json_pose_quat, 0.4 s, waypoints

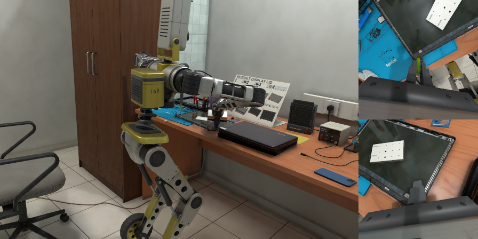R 406 45 772, 37 50 -78, 79 -61 -2, 0. L 314 309 871, -1 3 -100, -53 -85 -2, 10. Base. Camera -671 -1324 1320, 49 82 -29, 86 -50 4
{"right": {"position": [0.406, 0.045, 0.772], "rotation": [0.154, -0.849, -0.411, -0.294], "gripper": 0.000}, "left": {"position": [0.314, 0.309, 0.871], "rotation": [0.011, -0.961, 0.276, 0.007], "gripper": 0.010}, "base": [0.000, 0.000, 0.000]}

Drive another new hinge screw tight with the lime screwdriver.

{"right": {"position": [0.407, 0.046, 0.770]}, "left": {"position": [0.319, 0.304, 0.887], "rotation": [0.011, -0.977, 0.212, 0.007], "gripper": 0.000}}
